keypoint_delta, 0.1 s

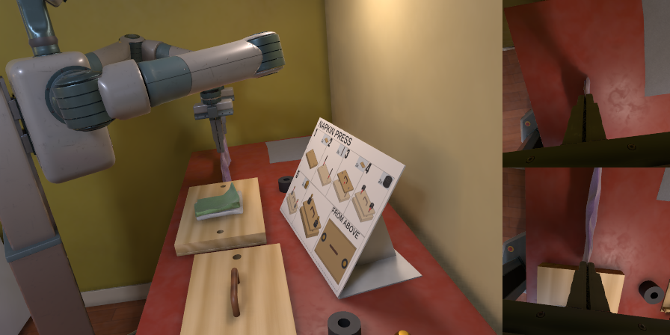R -166 422 1297, 0 100 0, 100 0 0, 2. L -172 422 1525, 0 100 0, 100 0 3, 2. Base. Camera 565, -5 36 93, 99 14 0

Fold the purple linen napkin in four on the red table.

R518481500504500500495500500 L518481500495500500504500500 B500500500
